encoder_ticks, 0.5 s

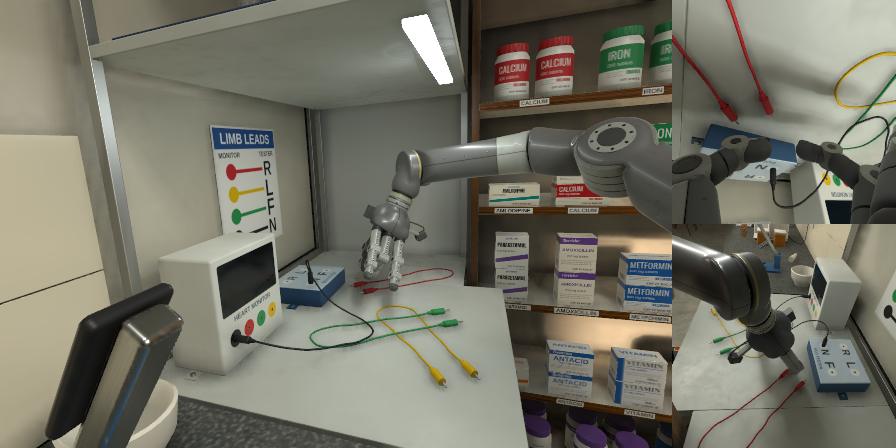R joints 12 57 51 54 -38 85 -173, 759 254 64, 0 50 -87, -98 16 10, 26, tips 0 -26 158, 30 124 158, 0 23 160, -30 125 157. Torso joints 642. Base. Camera -29 563 352, 94 -29 -19, -30 -95 -6
2188,2700,2633,2663,1617,3012,84,26,0,-26,158,30,124,158,0,23,160,-30,125,157,642,0,0,2048

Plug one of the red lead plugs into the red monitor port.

2235,2861,2950,2582,1228,3158,84,26,0,-25,158,30,125,157,0,23,160,-30,125,157,641,0,0,2048
